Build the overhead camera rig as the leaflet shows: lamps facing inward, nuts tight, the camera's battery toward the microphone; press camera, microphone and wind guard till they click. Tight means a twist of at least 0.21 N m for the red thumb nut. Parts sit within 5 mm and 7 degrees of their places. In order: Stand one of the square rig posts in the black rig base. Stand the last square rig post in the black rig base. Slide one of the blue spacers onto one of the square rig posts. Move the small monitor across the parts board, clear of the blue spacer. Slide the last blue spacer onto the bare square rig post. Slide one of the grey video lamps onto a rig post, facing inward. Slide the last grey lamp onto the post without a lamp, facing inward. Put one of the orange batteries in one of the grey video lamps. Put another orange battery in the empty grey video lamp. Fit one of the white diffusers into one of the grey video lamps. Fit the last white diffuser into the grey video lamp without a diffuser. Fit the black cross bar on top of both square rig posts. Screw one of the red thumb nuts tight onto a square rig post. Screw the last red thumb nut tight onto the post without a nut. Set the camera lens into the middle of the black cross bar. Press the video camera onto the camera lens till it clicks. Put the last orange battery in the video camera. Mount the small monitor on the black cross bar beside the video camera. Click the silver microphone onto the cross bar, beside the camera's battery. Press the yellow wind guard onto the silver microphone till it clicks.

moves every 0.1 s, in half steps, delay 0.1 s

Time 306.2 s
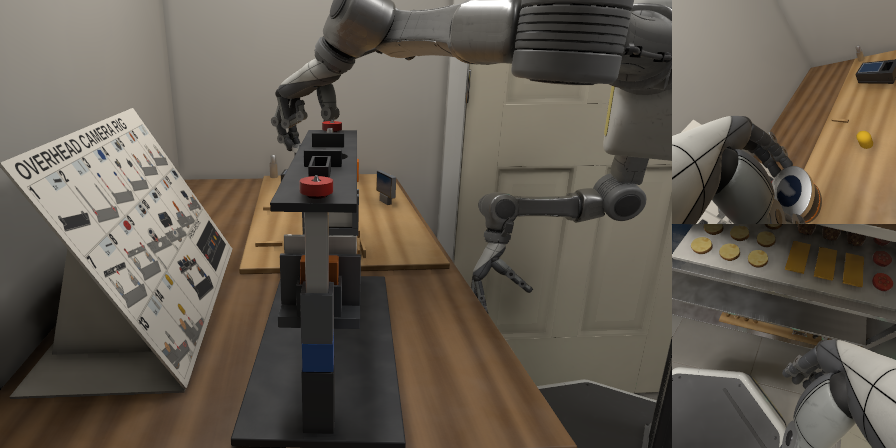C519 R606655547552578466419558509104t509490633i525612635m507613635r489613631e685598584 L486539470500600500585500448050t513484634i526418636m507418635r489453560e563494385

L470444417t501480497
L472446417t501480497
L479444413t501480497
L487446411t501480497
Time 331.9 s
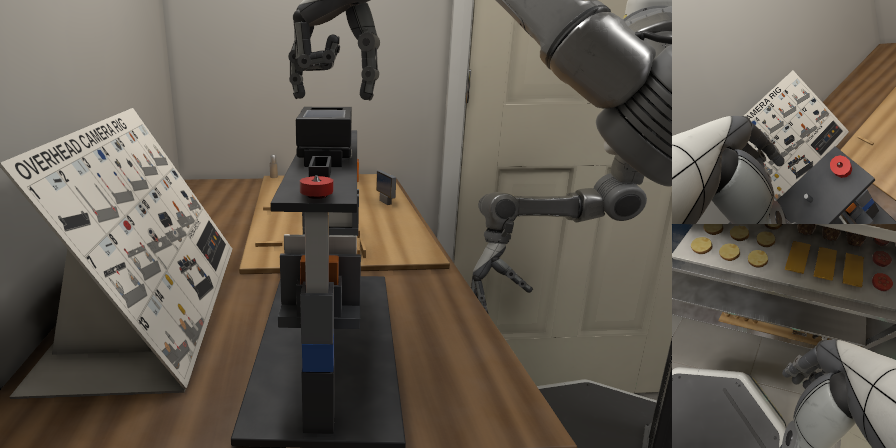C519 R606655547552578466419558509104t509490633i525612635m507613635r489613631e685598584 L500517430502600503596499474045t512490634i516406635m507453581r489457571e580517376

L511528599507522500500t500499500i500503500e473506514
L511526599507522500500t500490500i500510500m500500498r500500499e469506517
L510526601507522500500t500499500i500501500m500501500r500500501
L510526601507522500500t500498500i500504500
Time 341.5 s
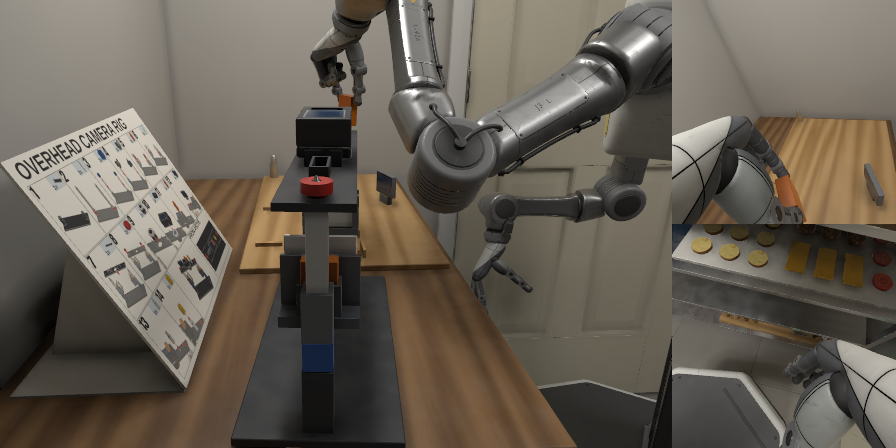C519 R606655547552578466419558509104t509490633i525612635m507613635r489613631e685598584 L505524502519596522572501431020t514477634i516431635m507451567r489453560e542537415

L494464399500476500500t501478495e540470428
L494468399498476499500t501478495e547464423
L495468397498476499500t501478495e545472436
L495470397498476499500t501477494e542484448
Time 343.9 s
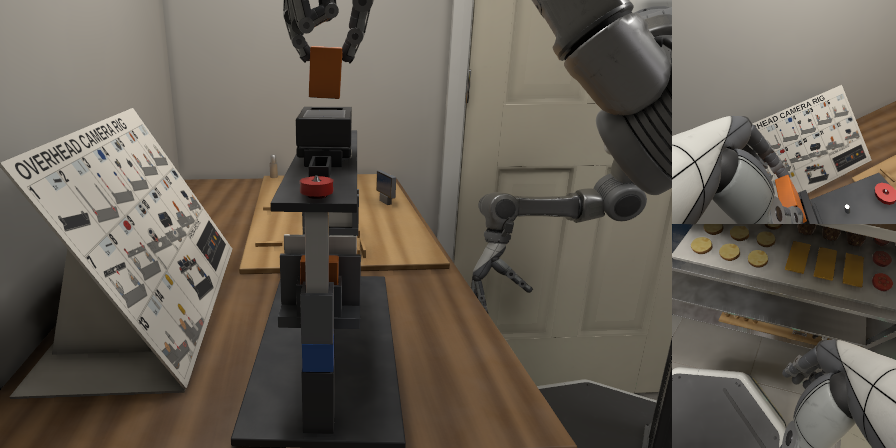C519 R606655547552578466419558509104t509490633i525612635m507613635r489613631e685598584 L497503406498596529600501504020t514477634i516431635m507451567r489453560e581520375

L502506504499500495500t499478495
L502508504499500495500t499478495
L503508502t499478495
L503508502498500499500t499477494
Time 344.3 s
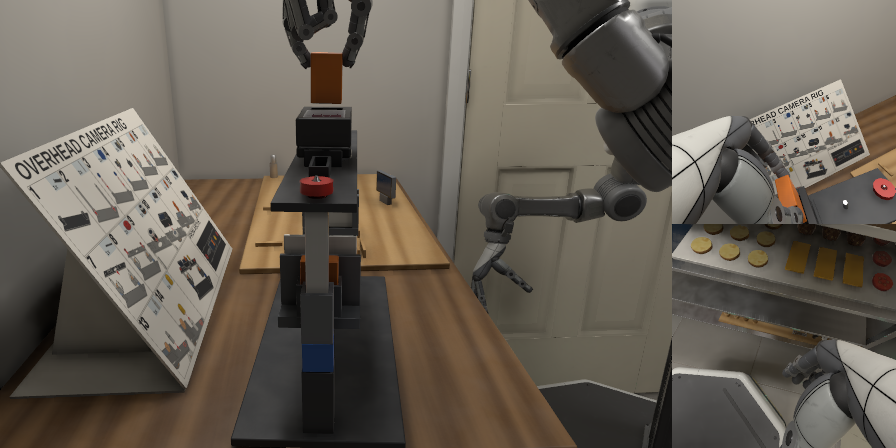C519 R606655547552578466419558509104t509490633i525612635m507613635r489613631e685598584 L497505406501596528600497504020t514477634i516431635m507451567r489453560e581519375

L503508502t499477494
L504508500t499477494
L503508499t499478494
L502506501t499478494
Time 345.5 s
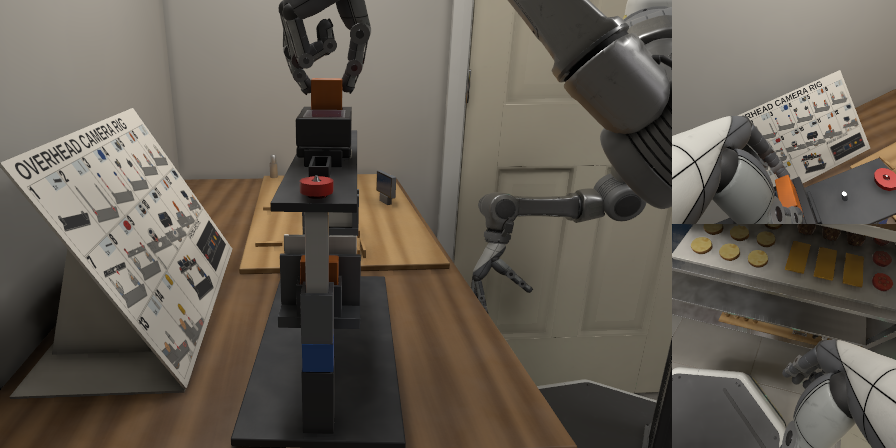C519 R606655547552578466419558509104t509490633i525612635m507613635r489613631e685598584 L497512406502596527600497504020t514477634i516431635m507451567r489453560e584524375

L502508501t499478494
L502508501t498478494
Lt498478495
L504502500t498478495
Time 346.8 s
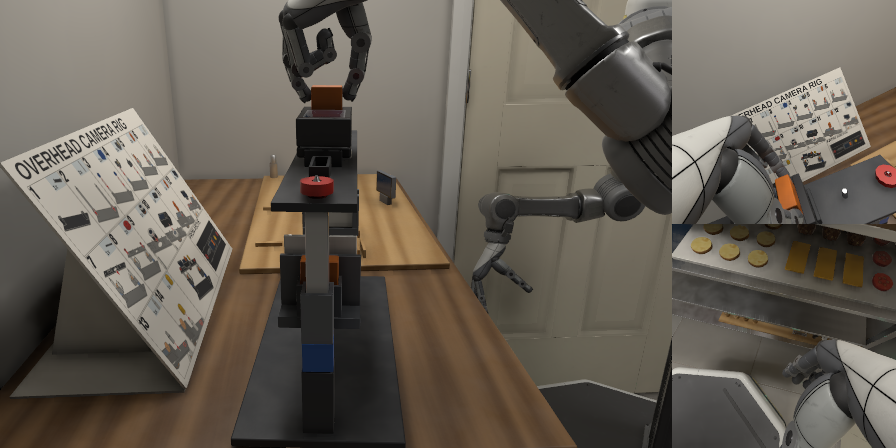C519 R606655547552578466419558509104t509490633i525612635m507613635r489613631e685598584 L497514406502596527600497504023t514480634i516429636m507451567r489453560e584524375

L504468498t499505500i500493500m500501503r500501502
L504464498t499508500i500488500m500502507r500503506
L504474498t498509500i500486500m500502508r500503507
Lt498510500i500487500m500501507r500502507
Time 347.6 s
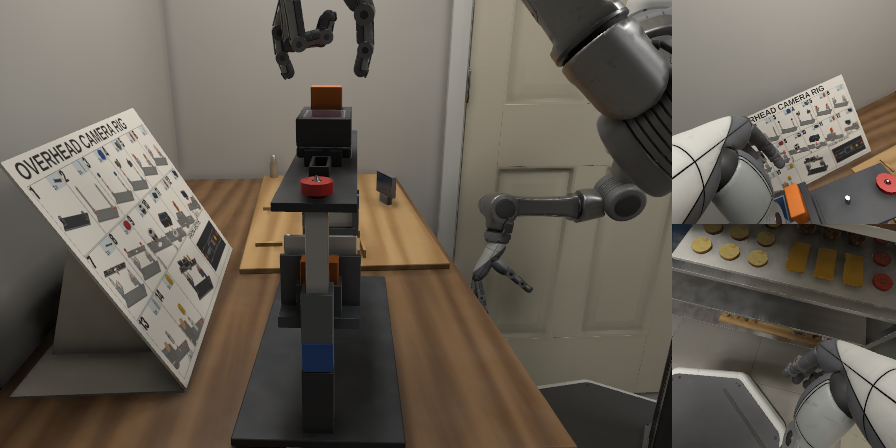C519 R606655547552578466419558509104t509490633i525612635m507613635r489613631e685598584 L497507405502596527600497504045t512493634i516409636m507453579r489457570e582520375

L503496502t500497500
hold
Lt500499500
L504498500
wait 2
Li500499500
Lt499504501i502495501m500500509
Lt498510501i505487501m499492530
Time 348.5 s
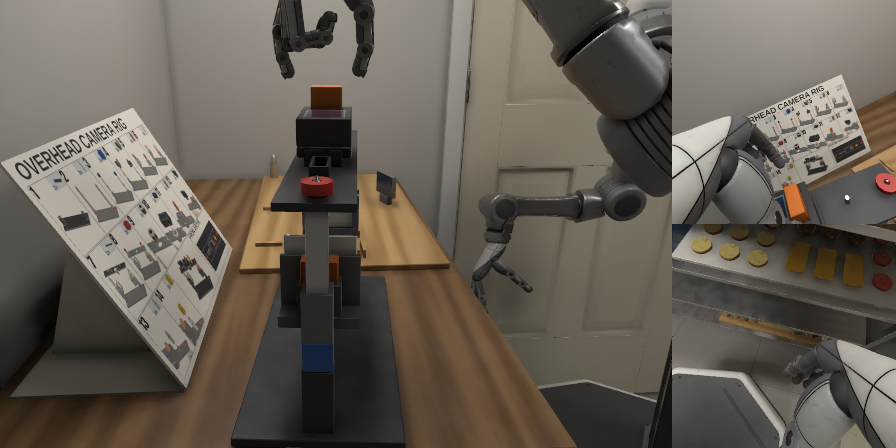C519 R606655547552578466419558509104t509490633i525612635m507613635r489613631e685598584 L497507405502596527600497504045t512491634i517407636m506453582r489457571e582520375

Lt497516500i506484500m499464549
Lt498515498i507486498m501438542
Lm502453523
Lm502473503
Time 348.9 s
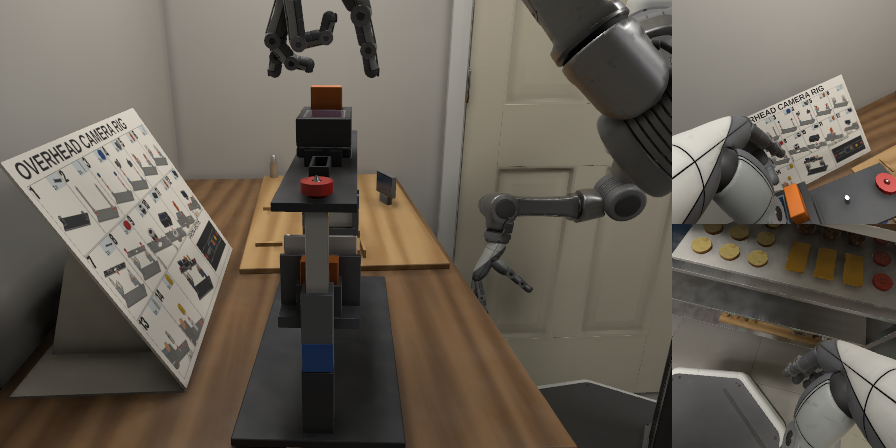C519 R606655547552578466419558509104t509490633i525612635m507613635r489613631e685598584 L497507405502596527600497504098t509508633i525389635m506399636r489457571e582520375

Lm500488500
Lt500501500
Lm500496500
hold
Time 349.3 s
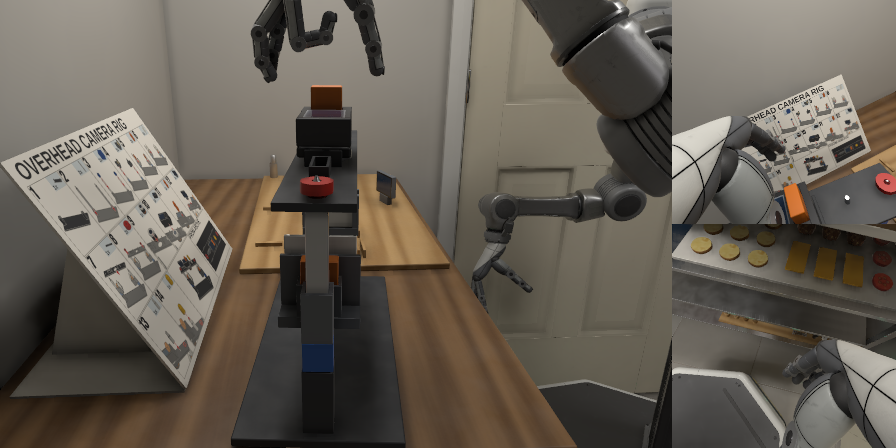C519 R606655547552578466419558509104t509490633i525612635m507613635r489613631e685598584 L497507405502596527600497504104t509510633i525388635m507387636r489457571e582520375

L504490505500502500500t501494501i500505501m500503500
L506474510500506500500t502490501i500509501m500506500
L507472523497512501500t502488500i500511500m500509500
L511490541493522500500t502489500i500510500m500511500
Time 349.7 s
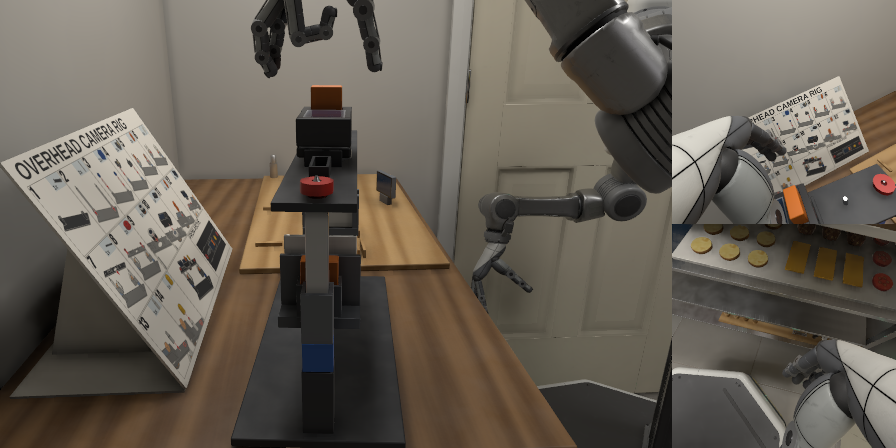C519 R606655547552578466419558509104t509490633i525612635m507613635r489613631e685598584 L497504407503596527600497501092t510502634i525396636m507392635r489457571e580518375

L514508555490530501500t502490500i500510500m500511500
L517520561492534502500t502490500i500510500m500511500
L518524564492536502500t502490500i500510500m500510500
L517526566491536504500t502490500i500510500m500511500
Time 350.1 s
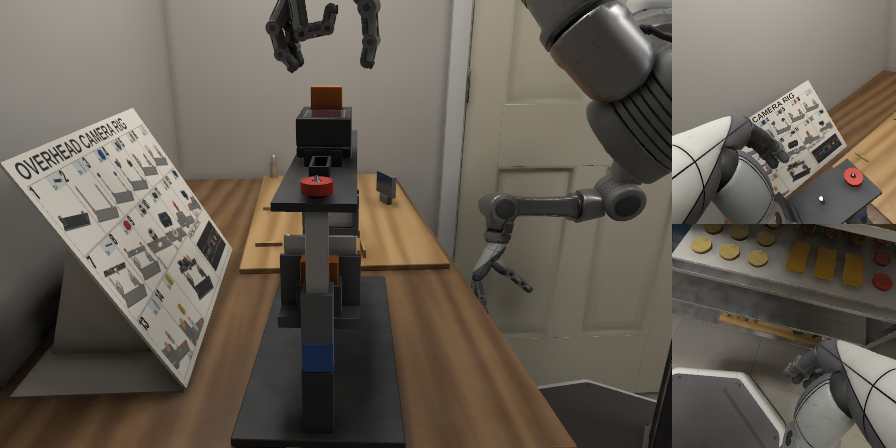C519 R606655548552578466419558509104t509490633i525612635m507613635r489613631e685598584 L500507418507598519598497478065t512489634i525409636m507406635r489457571e578518376

L517526566491536504500t502490500i500510500m500511500
L517526566493536505500t501492501i500505500m500511500
L517526566493536505500t500498500i500505500m500505500e494500503
L520528565493536505500t500498500m500504500e494498503
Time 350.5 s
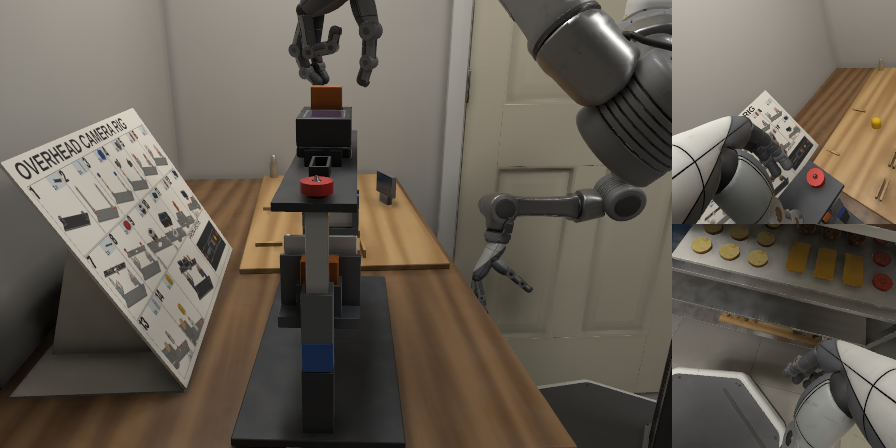C519 R606655547552578466419558509104t509490633i525612635m507613635r489613631e685598584 L503513432508599509588497453042t514478634i525419636m507420635r489457571e577518377

L520526565494536506500t500497499i500504499m500502499
L519526567494538506500t500501500i500501500m500501500
L519526567493538508500t500499500i500501500m500501500
L520526565495536509500t500494499i500504499m500503499r500500498
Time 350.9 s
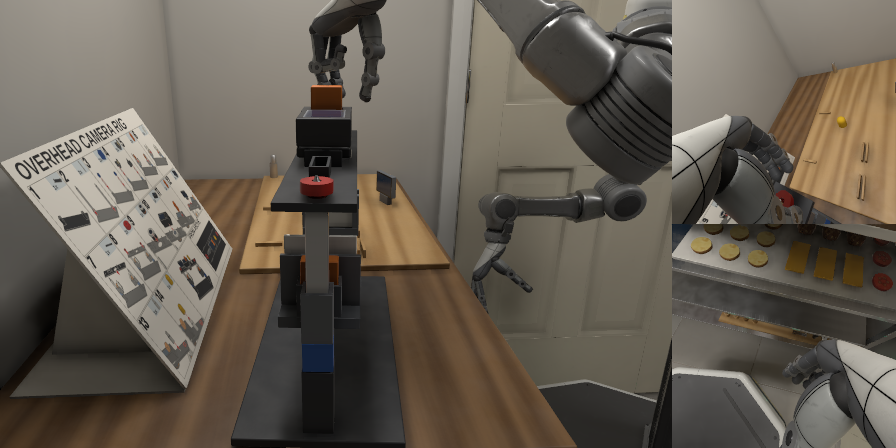C519 R606655547552578466419558509104t509490633i525612635m507613635r489613631e685598584 L507519446505600501572497430039t514477634i525422635m507422635r489457571e574517379

L520528565497536510500t500499500i500501500m500501500r500499500
L520528565497536510500i500499500m500499500r500500501
L518526564497536510500m500498501r500500501
L520526565497536510500
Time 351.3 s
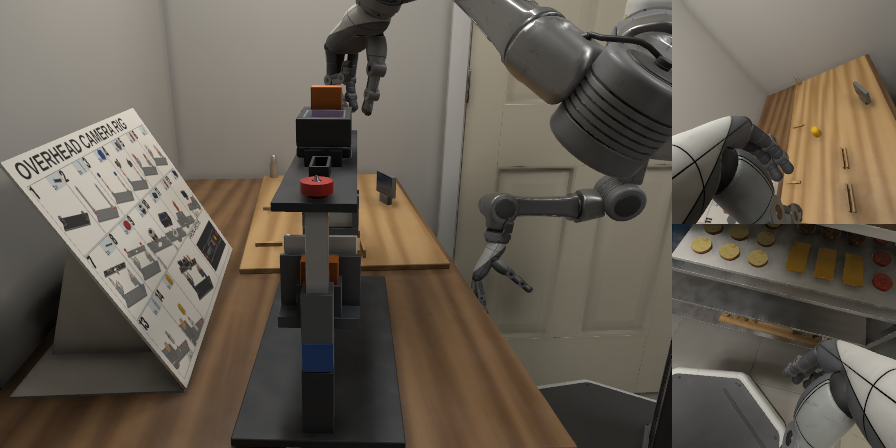C519 R606655547552578466419558509104t509490633i525612635m507613635r489613631e685598584 L510526460498600496551497414036t514476634i525423635m507423635r489456571e570516381

L520526565499536509500
L520528565499536509500
L519528562500536512500
L519526562500536512500
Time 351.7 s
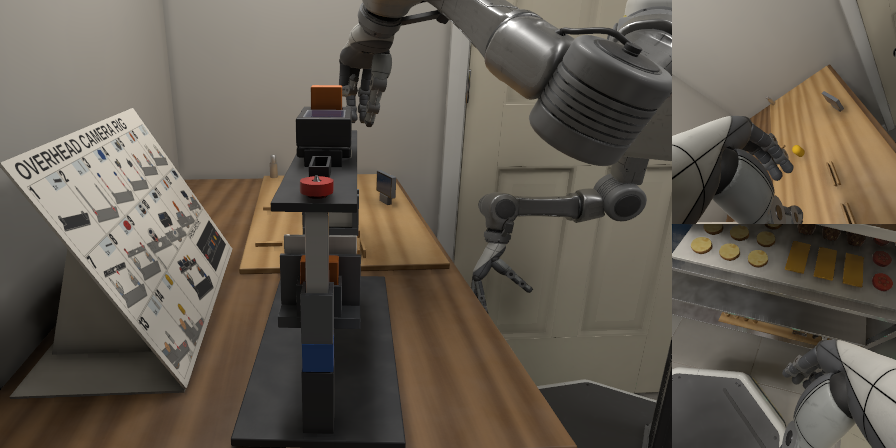C519 R606655547552578466419558509104t509490633i525612635m507613635r489613631e685598584 L513533476488599495522498403037t514476634i525423635m507422635r489456571e565514384

L521526563501536510500
L520526565503536511500
L518526564503536511500
L519528562503538511500
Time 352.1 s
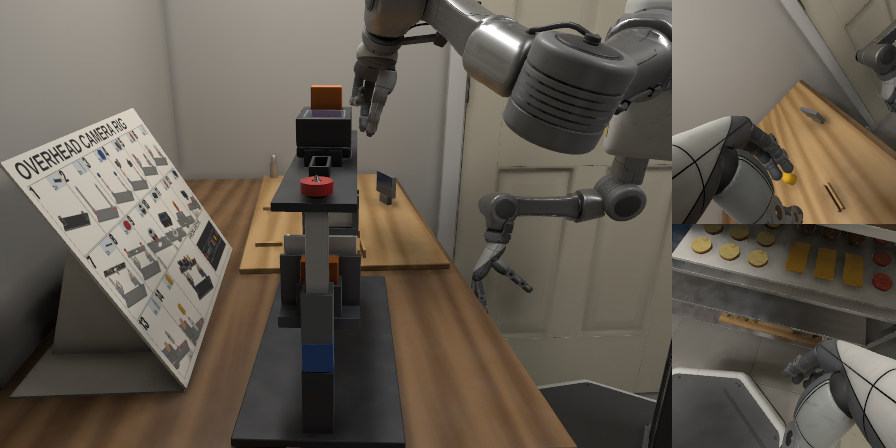C519 R606655547552578466419558509104t509490633i525612635m507613635r489613631e685598584 L517539490480598499495498400038t514476634i525423635m507422635r489456571e558513389

L519528562504538509500
L519526562506536510500
L518526564506536510500
L519528562506536510500
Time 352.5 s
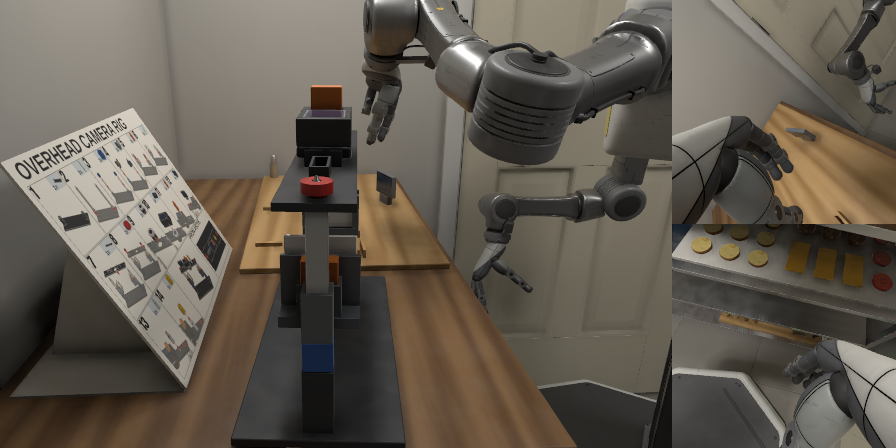C519 R606655547552578466419558509104t509490633i525612635m507613635r489613631e685598584 L519545502474596507471499404038t514476634i525423635m507422635r489456571e549521398

L517528561506536510500
L517526561507536509500
L517526561507536509500
L518526560507536509500
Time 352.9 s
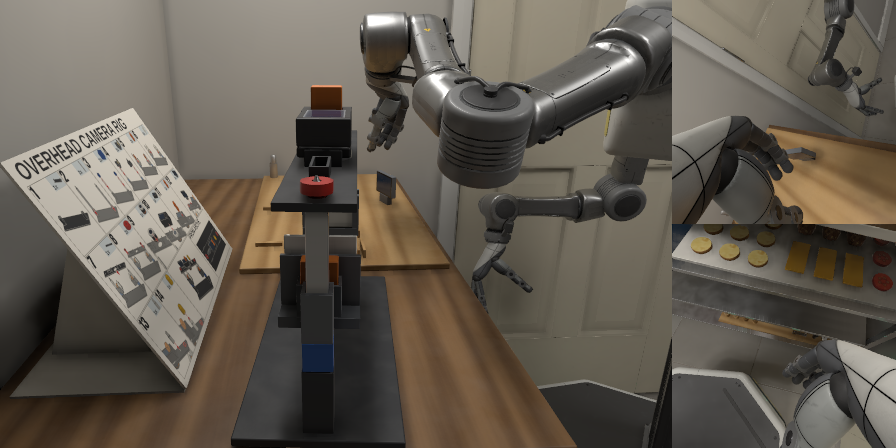C519 R606655547552578466419558509104t509490633i525612635m507613635r489613631e685598584 L523551516471594518446499416038t514476634i525423635m507422635r489456571e543530409

L517526561509536508500
L516526560509534508500
L517526558508534507500
L517526558508536507500
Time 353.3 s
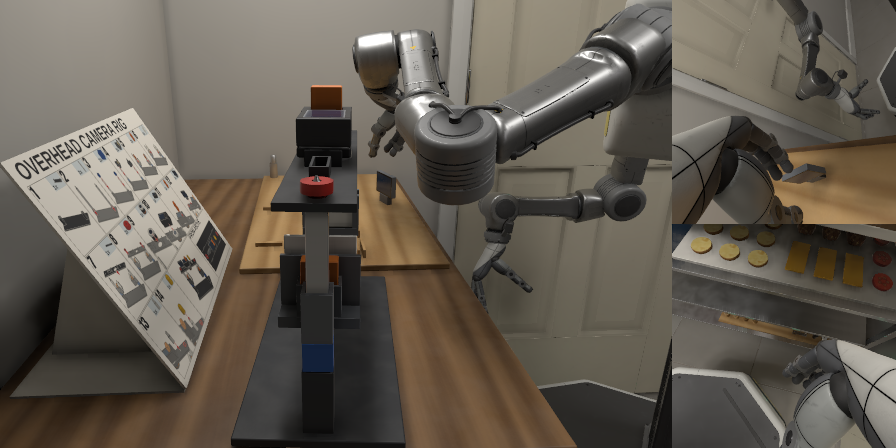C519 R606655547552578466419558509104t509490633i525612635m507613635r489613631e685598584 L526558531473591532423500436038t514476634i525423635m507422635r489456571e538538422

L515524557509534505500
L513522549509528505500
L512518539507522504500
L510512531505518503500
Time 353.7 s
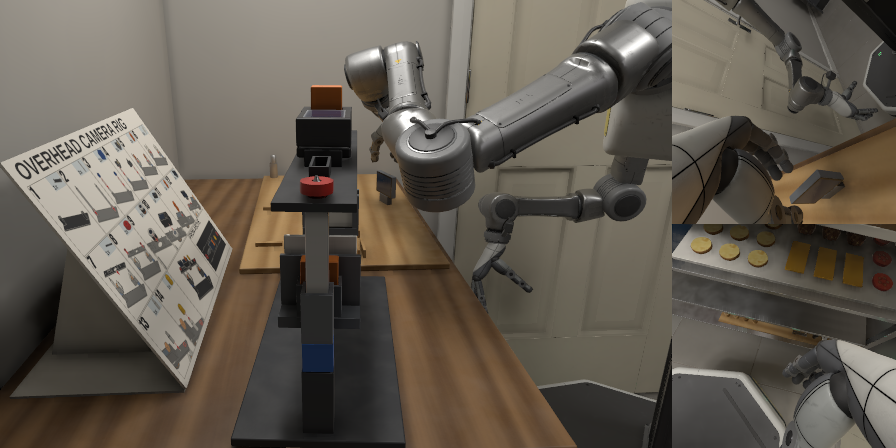C519 R606655548552578466419558509104t509490633i525612635m507613635r489613631e685598584 L528563542477588542412500453038t514476634i525423635m507422635r489456571e536543432

L508508521503512502500
hold
L502498501500502500500
hold
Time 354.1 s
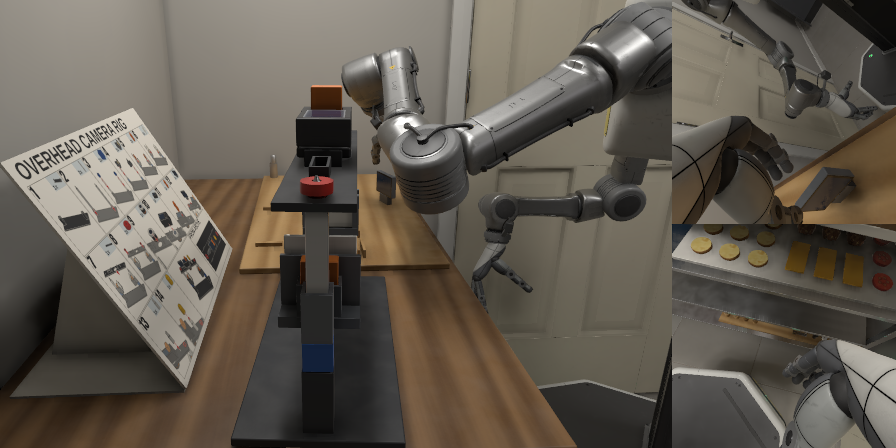C519 R606655548552578466419558509104t509490633i525612635m507613635r489613631e685598584 L529565546480587546408500460038t514476634i525423635m507422635r489456571e535544435

hold
hold
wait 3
L501516498t500497500i500502500m500503500
L501534498t501495500i500504500m500505500
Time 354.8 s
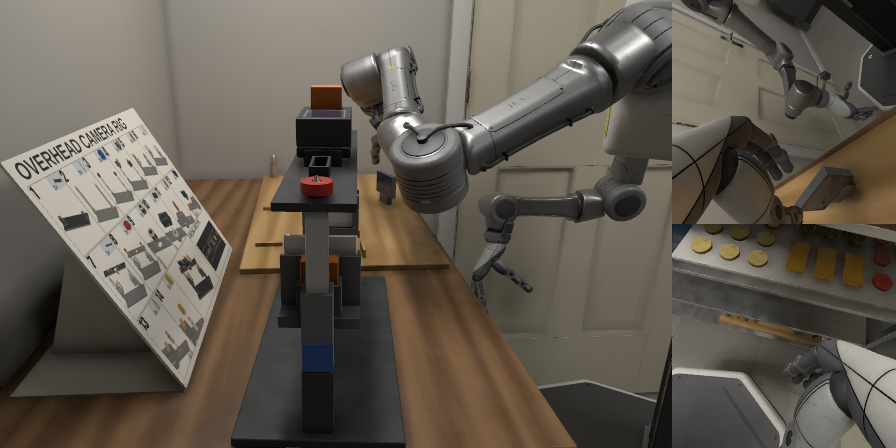C519 R606655548552578466419558509104t509490633i525612635m507613635r489613631e685598584 L529565545480587546408500460037t514476634i525423635m507422635r489456571e536545435

L503540499m500505500
L504538500502500501500t501496500i500504500m500505500
L503528502t501497500i500504500m500505500
L503520499t500497500i500504500m500505500
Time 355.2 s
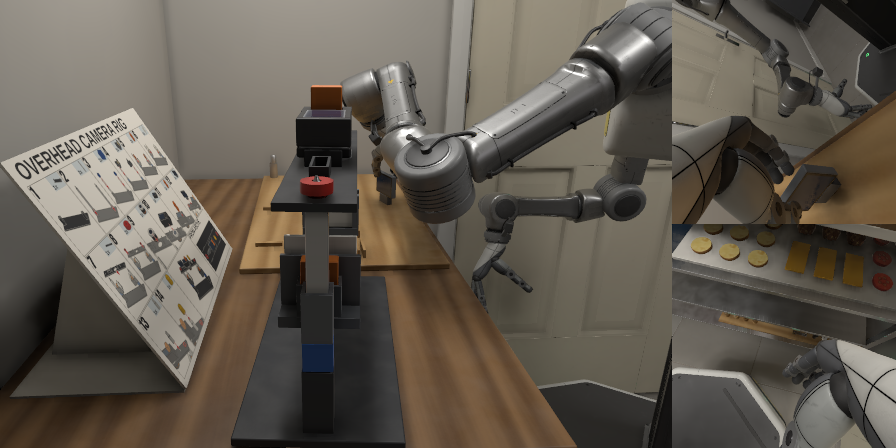C519 R606655547552578466419558509104t509490633i525612635m507613635r489613631e685598584 L529574545480586546408500460026t515471634i525428635m507429636r489456571e538549434

L503510499t500497500i500504500m500505500
Lt500497500i500504500m500505500
Lt501497500i500504500m500505500
Lt501496500i500504500m500506500
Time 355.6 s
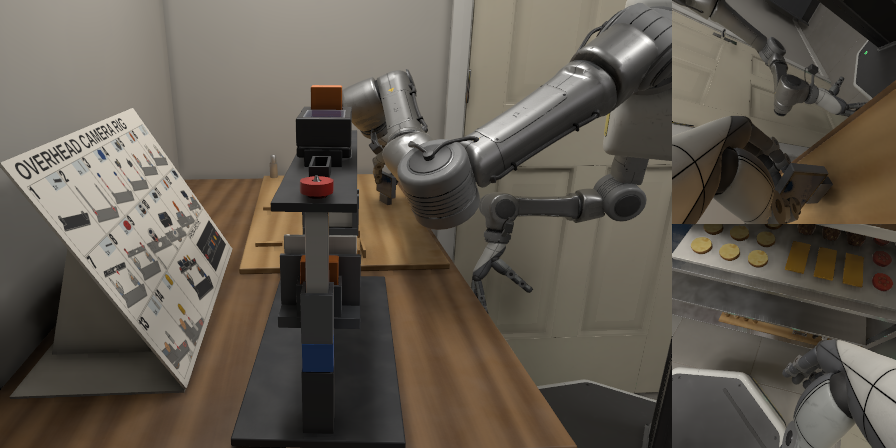C519 R606655547552578466419558509104t509490633i525612635m507613635r489613631e685598584 L529576545480586546408500460017t516467634i525433635m507435636r489456571e539550434

Li500505500m500506500
Lt501496500i500505500m500506499
Lt500501500i500505500m500500499
Lt500499500i500501500m500502499
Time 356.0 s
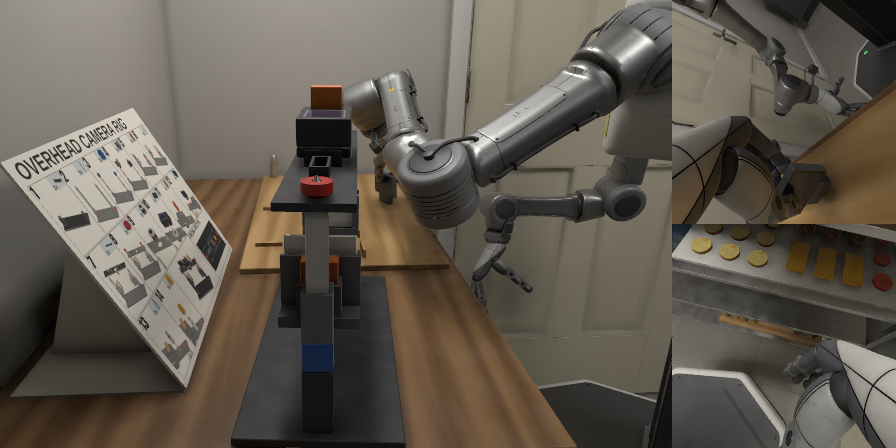C519 R606655547552578466419558509104t509490633i525612635m507613635r489613631e685598584 L529576545480586546408500460010t516465634i525439636m507440636r489456571e539550434

Lt501494498i500501499m500504498r500500499
Lt501488497i499502499m500506498r500500497
Lt501485496i499505498m499507497r500500497
Lt501487496m499507497r500500497
